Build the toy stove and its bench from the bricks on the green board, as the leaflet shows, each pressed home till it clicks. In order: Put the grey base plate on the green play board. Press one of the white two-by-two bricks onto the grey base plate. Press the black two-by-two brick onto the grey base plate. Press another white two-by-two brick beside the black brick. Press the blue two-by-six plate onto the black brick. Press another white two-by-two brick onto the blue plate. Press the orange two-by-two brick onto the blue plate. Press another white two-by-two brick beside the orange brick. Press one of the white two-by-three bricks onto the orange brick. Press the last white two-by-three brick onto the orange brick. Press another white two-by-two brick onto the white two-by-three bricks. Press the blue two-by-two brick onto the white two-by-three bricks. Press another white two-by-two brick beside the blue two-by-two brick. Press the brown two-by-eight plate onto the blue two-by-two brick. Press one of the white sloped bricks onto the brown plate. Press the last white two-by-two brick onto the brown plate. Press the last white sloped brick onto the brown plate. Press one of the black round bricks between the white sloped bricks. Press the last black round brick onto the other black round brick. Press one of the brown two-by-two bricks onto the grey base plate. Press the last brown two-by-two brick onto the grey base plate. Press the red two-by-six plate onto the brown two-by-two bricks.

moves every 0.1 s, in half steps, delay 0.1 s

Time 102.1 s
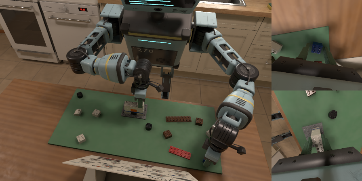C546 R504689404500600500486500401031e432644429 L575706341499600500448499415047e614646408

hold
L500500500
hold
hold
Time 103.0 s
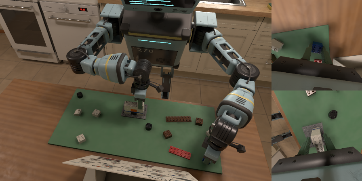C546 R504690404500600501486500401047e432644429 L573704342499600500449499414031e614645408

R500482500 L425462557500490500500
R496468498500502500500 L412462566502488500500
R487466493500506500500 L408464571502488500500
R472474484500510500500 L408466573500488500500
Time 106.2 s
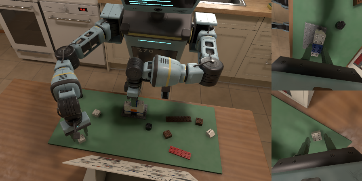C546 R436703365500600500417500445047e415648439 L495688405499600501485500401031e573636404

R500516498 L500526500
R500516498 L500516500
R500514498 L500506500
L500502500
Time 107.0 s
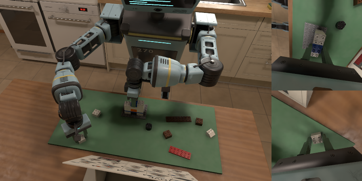C546 R436707364500600500417500445037e415650439 L495689405499600500485500401031e573636404

hold
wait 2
L500502500500500500516
hold
hold
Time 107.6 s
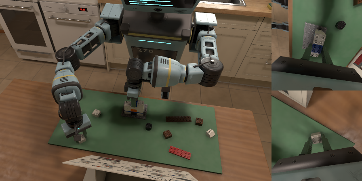C546 R436707364500600500417500445031e415650439 L495689405499600500485500401039e573636404

hold
R500496500500498500500
R500488502500496500500
R513476515500490500500 L500490500
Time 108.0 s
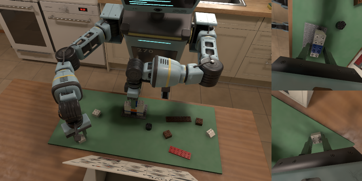C546 R436707364500600500417500444031e415650439 L495689405499600501485500401047e573637404

R533466535500482500500e475482516 L502476500
R553458555500472500500e470480521 L508466499
R567456572500464500500e470482523 L518464498500498498500
R576458579502460498500 L539474492500496500484
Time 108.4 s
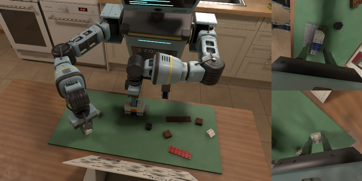C546 R444698373499600500428499431031e410647442 L496683405499600500485500401047e574634404

R578460581502456498500 L567490488500494500500
R580462581502454500500 L589510484502492500500
R584462581502454500500 L599524485502492500500e594512499
R587468574502456500500e513484487 L601534485500492500500e599512507
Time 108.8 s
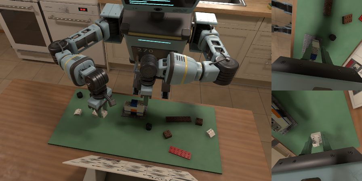C546 R461690391500600500454500411031e406644445 L512683402499600501490501400031e587633403

R593474570502458500500e526482478 L601540483500490500500
R587482554500466500500e534488473 L599542483500490500500
R576496535502474500500 L597548485500490498500
R556504517502484500500 L589546486500492498500
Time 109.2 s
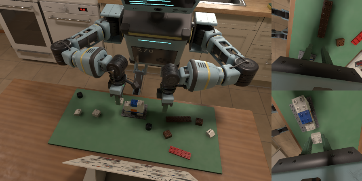C546 R480685405499600500481500402031e411641441 L534692398499600500498500400031e609637406

R539508504500492498500 L579542487502494500500
R522508500 L561532488500494500500
R508504499500500500500 L541522492
L522510496
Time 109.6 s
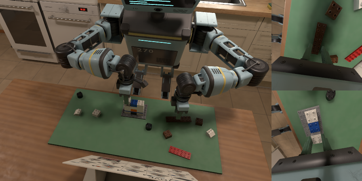C546 R487686406500600500487500401031e417642437 L550700395499600500503500400031e625642412

L508504499
hold
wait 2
R504502500
R506506499500502500500
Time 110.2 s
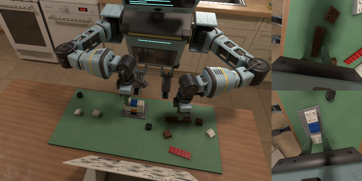C546 R487686406500600500487500401031e417642437 L551701395499600500503500400031e627643413

R504508498
R502508498
R500508500
R500508500
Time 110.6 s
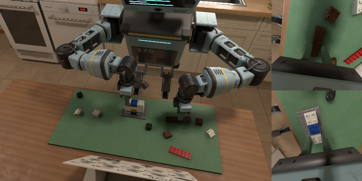C546 R488688406500600500486500401031e418643436 L551701395499600500503500400031e627643413

R500512500 L500504500
R500520500 L500508500
R500526500 L500512500
R500526500 L500516498
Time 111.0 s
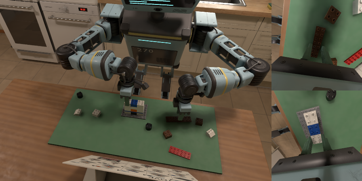C546 R488689406500600500486500401031e418644436 L551701395499600500503500400031e627643413

R500516500 L500518498
R500506500 L500518498
R500504500 L500516498
L500514500
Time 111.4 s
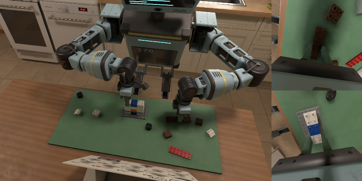C546 R488689406500600500486500401031e418644436 L551705395499600500503500400031e627645413

hold
hold
R500502500 L500502500500500500479
hold
